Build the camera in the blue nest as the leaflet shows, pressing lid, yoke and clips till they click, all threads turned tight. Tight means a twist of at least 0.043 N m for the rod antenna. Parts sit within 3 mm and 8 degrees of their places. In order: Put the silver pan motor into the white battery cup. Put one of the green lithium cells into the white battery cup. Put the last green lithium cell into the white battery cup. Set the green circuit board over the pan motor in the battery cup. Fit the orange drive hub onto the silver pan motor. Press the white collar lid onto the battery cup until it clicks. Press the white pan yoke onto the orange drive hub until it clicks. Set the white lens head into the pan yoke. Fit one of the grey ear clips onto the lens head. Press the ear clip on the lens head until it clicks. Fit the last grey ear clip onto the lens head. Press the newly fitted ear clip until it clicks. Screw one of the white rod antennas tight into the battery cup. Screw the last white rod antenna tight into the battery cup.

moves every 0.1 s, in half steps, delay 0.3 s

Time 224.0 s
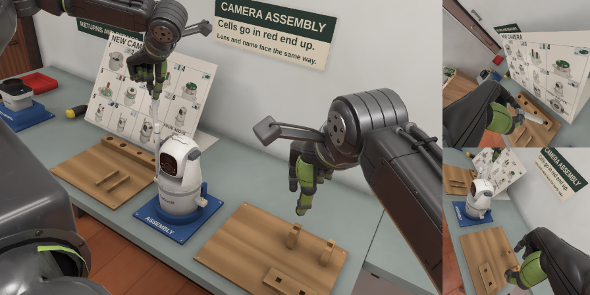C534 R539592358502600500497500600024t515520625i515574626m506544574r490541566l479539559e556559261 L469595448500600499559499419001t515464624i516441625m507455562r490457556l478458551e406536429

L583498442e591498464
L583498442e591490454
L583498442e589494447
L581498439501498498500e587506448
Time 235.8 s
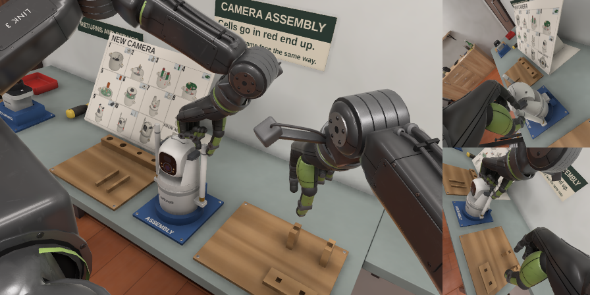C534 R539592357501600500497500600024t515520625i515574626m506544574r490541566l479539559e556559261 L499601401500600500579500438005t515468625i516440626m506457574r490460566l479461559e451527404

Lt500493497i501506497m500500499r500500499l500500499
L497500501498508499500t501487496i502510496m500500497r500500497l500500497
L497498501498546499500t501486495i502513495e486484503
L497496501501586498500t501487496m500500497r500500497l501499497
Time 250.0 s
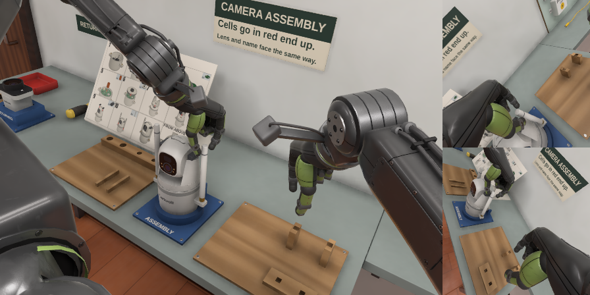C534 R539592358502600500497500600024t515520625i515574626m506544574r490541566l479539559e556559261 L500602401500600499429500429010t515471624i516435625m507457574r490460566l478461559e421517415

L494500500497390501500
L496500499499390502500
L497500497499392502500
L497498497499410502500
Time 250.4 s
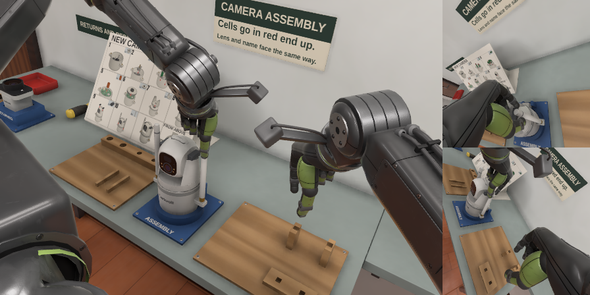C534 R539592357501600500497500600024t515520625i515574626m506544574r490541566l479539559e556559261 L500601401501600499503499400010t515471624i516435625m507457574r490460566l478461559e439518407

L496498499500452500500
L495500502500486500500
hold
L496498500
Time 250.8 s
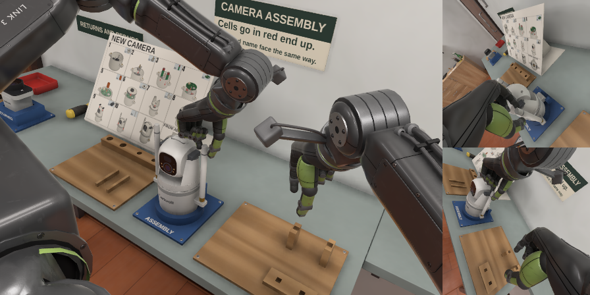C534 R539592357501600500497500600024t515520625i515574626m506544574r490541566l479539559e556559261 L500601400500600500572500431010t515471624i516435625m507457574r490460566l478461559e451524402

hold
Lt500497500i500501500
L497498501t500496500i500503500
L495498502
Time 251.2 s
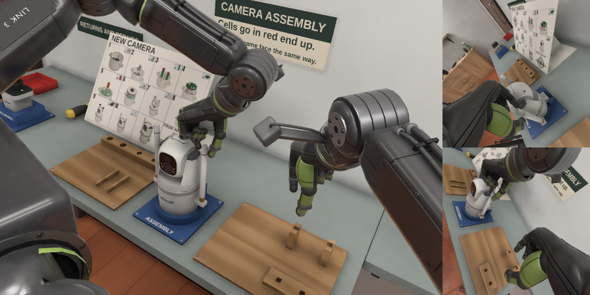C534 R539592358502600500497500600024t515520625i515574626m506544574r490541566l479539559e556559261 L500601401500600500577500436010t515471624i516435625m507457574r490460566l478461559e452525402

Lt500497500
Lt500497500i500503500
Lt500497500
Lt500501500i500503500
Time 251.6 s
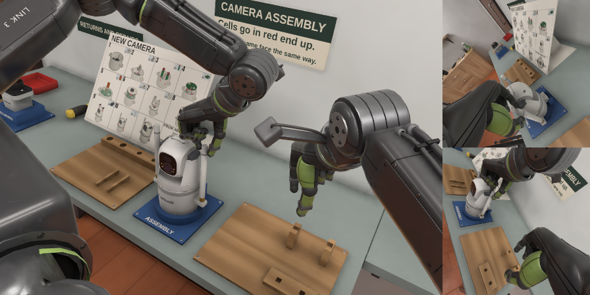C534 R539592357501600500497500600024t515520625i515574626m506544574r490541566l479539559e556559261 L500601401500600500576500435006t515468624i516437625m507457574r490460566l478461559e451525402

Li500503500
L496498500500502500500i500503500
L496498500501534498500t500497499i500501499
L497498501499576497500t501489497i502508497m500500498r500500498l501499499e469474509
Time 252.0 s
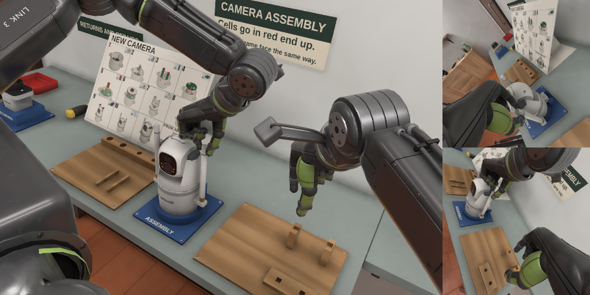C534 R539592357501600500497500600024t515520625i515574626m506544574r490541566l479539559e556559261 L500601401500600500576500435003t515467624i516440625m507457574r490460566l478461559e451525402

L498496499501600498500t502481494i503516494m500500497r500500497l501500497
L498496499501606498500t501480493i503519492e447496544
L497496501501604498500m500500497r500500497l501500497
L499496504501602498500i504519492m500500497r500500497l501499497
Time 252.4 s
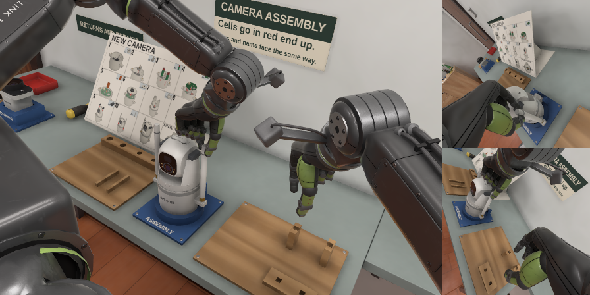C534 R539592358501600500497500600024t515520625i515574626m506544574r490541566l479539559e556559261 L500601401500600499548499412001t516465624i516442625m507457573r490460565l479461559e448522403

L499496502503604499500t501481493m500500497
L498496499503604499500m500500497r500500497l500500498
L499496497500604500500t502481493m500500497l500500498e411526547
L498498499500604500500t505482493m500500497r500499497l500500498
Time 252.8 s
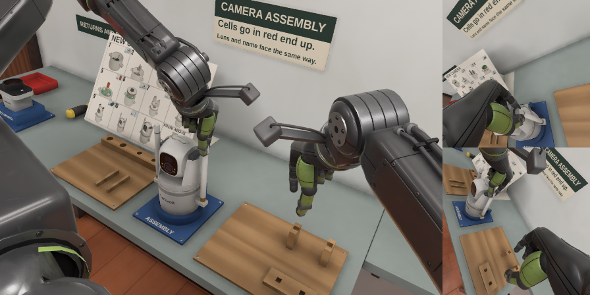C534 R539592358501600500497500600024t515520625i515574626m506544574r490541566l479539559e556558261 L500601401500600499471499404000t516464624i518442625m507457569r490460561l479460555e434522413

L498496499501596498500
L498496499501584498500t507482493m500500497l500499499e446530524
L498498499500578500500
L498498499500574500500t508482493m500499498r499499499l500499499
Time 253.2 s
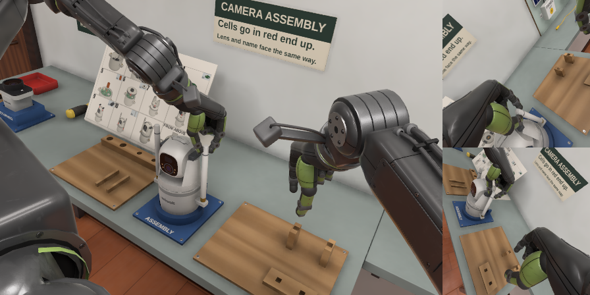C534 R539592358501600500497500600024t515520625i515574626m506544574r490541566l479539559e556559261 L500602401500600499412500452000t512463623i521443625m507456566r490460558l479460553e416527424

L499498497500572500500e484554524
L499498497501572498500t509482493i498519491m500499499l500499499e497582529
L498498499501578498500t509481493r500499499e511600528
L496498500502582501500e529602520
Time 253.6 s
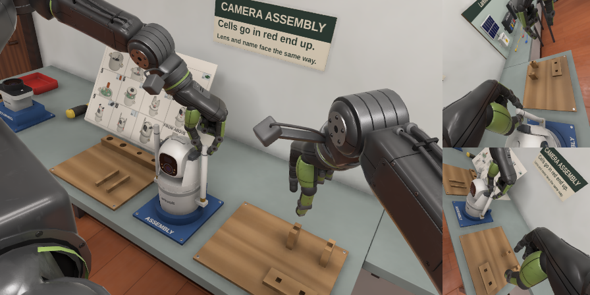C534 R539592358502600500497500600024t515520625i515574626m506544574r490541566l479539559e556559261 L500601401500600499400500507000t513464623i521443625m507456563r490459557l479459552e406534428

L496498499502590501500i503516493r500498499
L497500497500600500500t502480492
L497500497501604498500
L497500497501606498500t497483493i503518493e590512479
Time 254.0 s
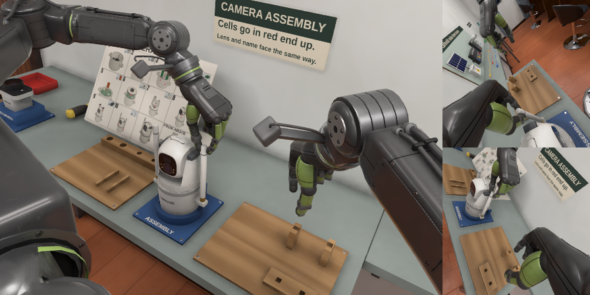C534 R539592358502600500497500600024t515520625i515574626m506544574r490541566l479539559e556559261 L500601401500600499421500561000t520464624i516443624m507455562r490458556l478458551e408553434

L497500497500592500500
L496498499502568501500
L496498500502540501500t496484494i503519492
hold
